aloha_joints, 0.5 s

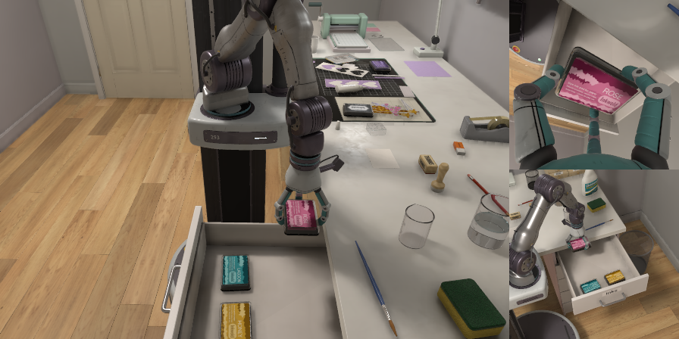R joints -31 40 114 26 31, 356 179 198, 1 0 -100, 100 0 1, 81, tips 0 -49 124, 40 23 123, -40 23 123. Torso joints 570. Camera 978 98 731, -83 -2 -56, -3 100 0
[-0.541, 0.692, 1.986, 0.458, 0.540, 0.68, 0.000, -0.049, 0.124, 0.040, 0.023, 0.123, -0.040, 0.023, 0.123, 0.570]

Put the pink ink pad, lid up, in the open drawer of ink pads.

[-0.388, 1.009, 1.859, 0.263, 0.387, 0.55, 0.000, -0.040, 0.124, 0.020, 0.014, 0.120, -0.020, 0.014, 0.120, 0.570]
